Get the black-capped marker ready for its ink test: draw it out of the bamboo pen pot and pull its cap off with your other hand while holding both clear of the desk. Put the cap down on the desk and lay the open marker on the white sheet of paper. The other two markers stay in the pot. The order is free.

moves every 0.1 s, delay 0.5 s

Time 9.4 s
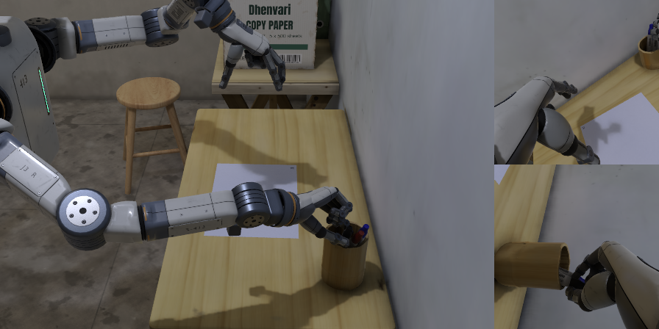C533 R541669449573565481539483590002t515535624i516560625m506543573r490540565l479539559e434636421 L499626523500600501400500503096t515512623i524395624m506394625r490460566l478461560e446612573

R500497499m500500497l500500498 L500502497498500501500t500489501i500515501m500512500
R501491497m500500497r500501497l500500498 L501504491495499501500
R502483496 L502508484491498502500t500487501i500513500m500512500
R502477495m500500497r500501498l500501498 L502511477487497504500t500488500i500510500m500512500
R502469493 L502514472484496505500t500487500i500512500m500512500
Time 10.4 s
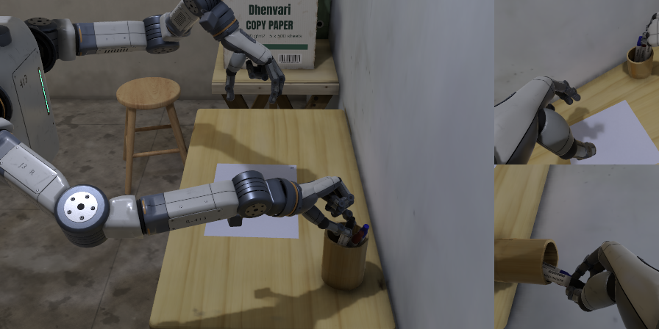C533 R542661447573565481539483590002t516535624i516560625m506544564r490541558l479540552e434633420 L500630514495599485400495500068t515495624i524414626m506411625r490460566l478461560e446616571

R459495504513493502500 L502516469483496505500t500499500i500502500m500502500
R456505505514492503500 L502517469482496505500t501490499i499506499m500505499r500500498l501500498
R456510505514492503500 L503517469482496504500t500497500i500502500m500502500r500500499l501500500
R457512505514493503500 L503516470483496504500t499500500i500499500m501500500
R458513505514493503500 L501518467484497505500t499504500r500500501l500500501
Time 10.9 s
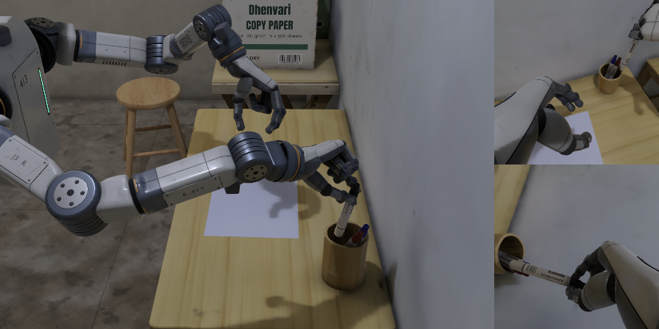C533 R540640442573567485538479590002t516535624i516560625m506545563r490542556l478542551e435624415 L502638496489587453401486496042t515482624i524426626m506424625r490460566l478461560e446626565

R462513504513493502500 L500521465486497504500e493518483
R469512503510494502500 L498520468490497502500t500501500i500499500
R479509502507496501500 L497515476
R489505501504498501500 L498509486499500500500
R496502500
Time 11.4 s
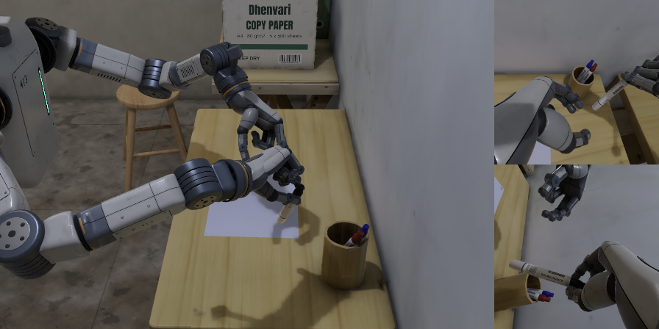C533 R516643446570570512527458586002t516535624i516560625m507545563r490543556l478542551e417631401 L503647478486566426403475496035t515478624i524428625m506428625r490460565l479461559e444638558

L500501500
hold
hold
L499504497499499501500t501496500i500502500m499502500
L497508494498498502500t501486498i499507499m499507499r500500498l500500498
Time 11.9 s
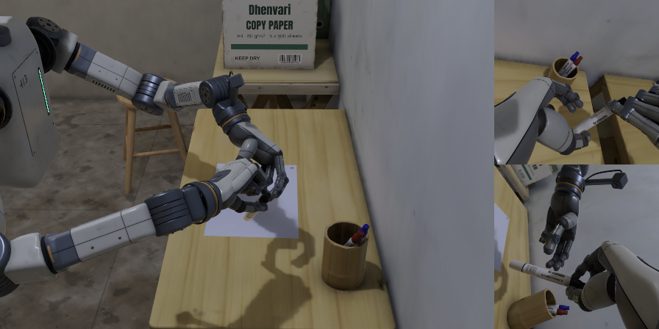C533 R503648448567569527522447582002t516535624i516560625m507545563r490543556l478542551e405636396 L502654465486556418404472497038t515480624i524427625m507427625r490460566l479461560e441645550

L497510491t501494499i500503499m500503499r500500499l501500500
L497508490t501485496i499508498m500508497r500500498l500500498
L498506491t499506501i501499501m500499501r500500501l500500501
L499505493
L499503496m500496502
L500501498t500504501
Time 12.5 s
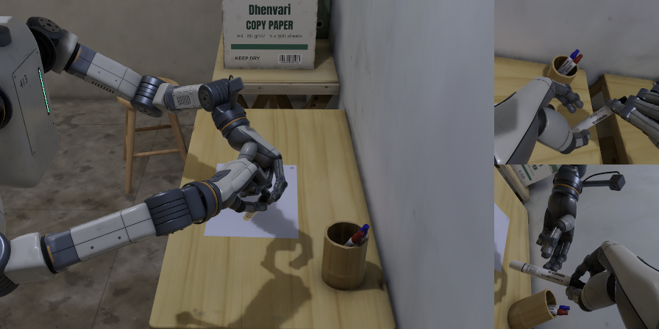C533 R503648448567569527522447582002t516535624i516560625m507545563r490543556l478542551e405636396 L501656463487555418405471496032t515476624i523429625m506429625r490460566l479461559e441646549

hold
L500500500
Lt500494500i500506500m500505500
Rt501517494
Lt500494500i500506500m500505500
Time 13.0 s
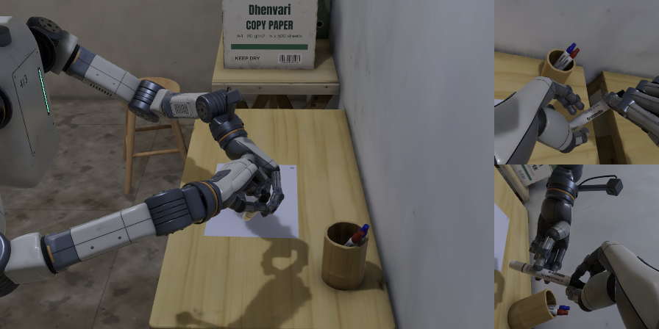C533 R503648448567569527522447582002t516535624i516560625m507545563r490543556l478542551e405636396 L501659459487555417405470495029t515475624i524431626m506431625r490460566l478461559e440647546

Lt500495500i500506500m500505500
Lt500496500i500506500m500505500
Lt500496500i500507500m500505500
Lt500500499i499502500m500506500
Li499501499m500506500
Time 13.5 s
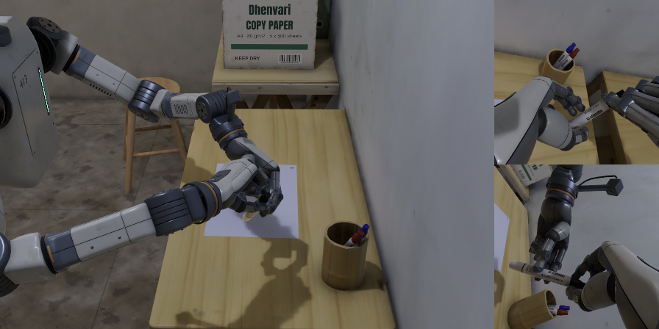C533 R503648448567569527522447582002t515535624i516560625m507545563r490543556l478542551e405636396 L501659459487555417405470495022t515472624i524436626m506434625r490460566l478461559e440647546

Lt500497499i499505498m500501499
Lt501488498i499508498m500502498r500500499l501500499
R500500500 Lt501480495i499510498m500505497r500500497l501500497
Lt502476492i498512496m499508496
Lt502478492i497513495r500500497
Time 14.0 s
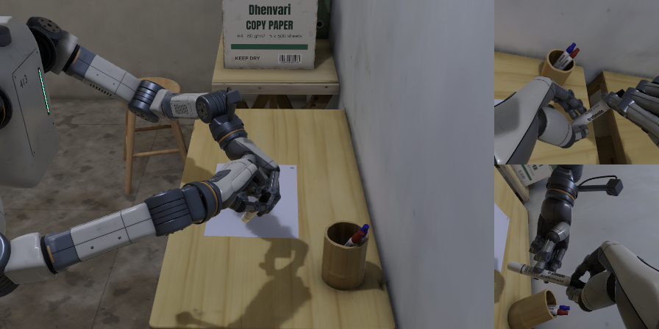C533 R503648448567569527522447582002t515535624i516560625m507545563r490543556l478542551e405636396 L501659459487555417405470495014t515470625i524441626m506441626r490460566l478461559e440647546

Li497514495m499510496r500500497l501500498
Ll501499498
Lr500500497l501499498
Lr500500497l500500498
Lt501483495i497510497m500507497r500500498l500500498
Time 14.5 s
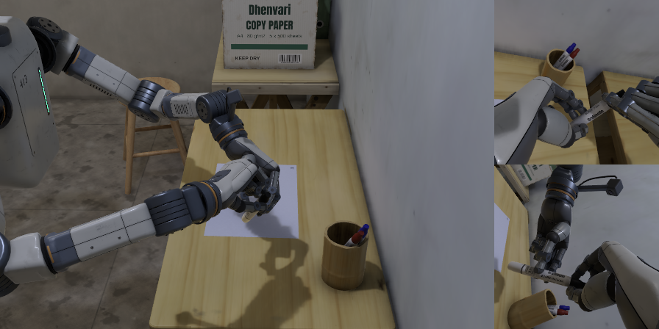C533 R503648448567569527522447582002t515535624i516560625m507545563r490543556l478542551e405636396 L501659459487555417405470495011t515468624i525442626m506442625r490460563l479461557e440647546

Lt500494499i499503499m500502499r500500501l500500501
Lt500501500i500499500m500499500
Lt500503500i501497500m500497500
Lt500505500i500495500m500495500
Lt500505499i500491499m500494499r500500502l500500502
Lt500501500i499495499m500496500r500500503l500501502
Lt500498500i499498499r500499503l500501504
